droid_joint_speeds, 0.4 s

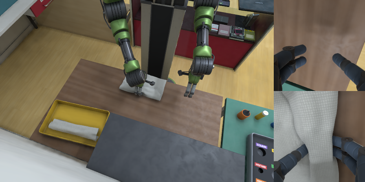R joints -35 -1 71 24 -102 36, 287 -24 21, 0 0 -100, 100 -5 0, 35, tips 0 -26 145, 12 26 147, -12 27 147. L joints 8 -27 109 -3 -105 -8, 270 247 102, 28 0 -96, -96 0 -28, 45, tips 0 32 146, 12 -31 147, -12 -30 147. Torso joints 833. Base. Camera 763 120 902, -45 -16 -88, -29 96 -2

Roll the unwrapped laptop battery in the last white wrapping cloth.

[0.00, 0.00, 0.00, 0.00, 0.00, 0.00, 0.60, 0.000, -0.060, 0.010, 0.000, 0.047, 0.007, 0.000, 0.049, 0.008, -0.05, -0.03, -0.01, 0.02, 0.03, 0.05, 0.64, 0.000, 0.000, 0.000, 0.000, 0.000, 0.000, 0.000, 0.000, 0.000, 0.000, 0.000, 0.000, 0.000]
